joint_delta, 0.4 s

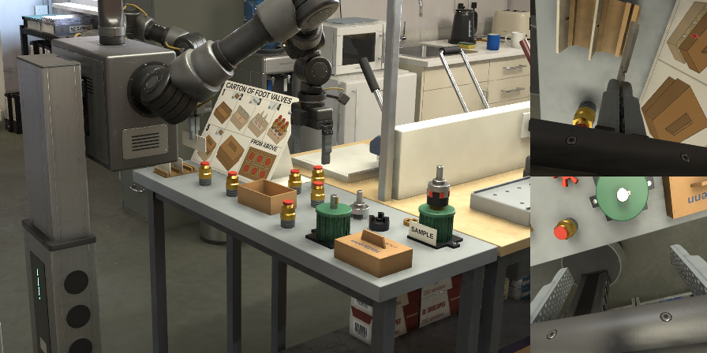R joints -39 140 38 129 -56 20 168, 419 -320 231, 0 0 -100, 0 -100 0, 110. L joints 111 50 -121 113 -71 6 64, 471 369 126, 0 1 -100, 100 6 0, 2. Torso joints 776. Base. Camera -751 -1868 754, 53 80 -29, 83 -55 1

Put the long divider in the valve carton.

R500499500500500499500500 L478369544522515512662498 B500500500
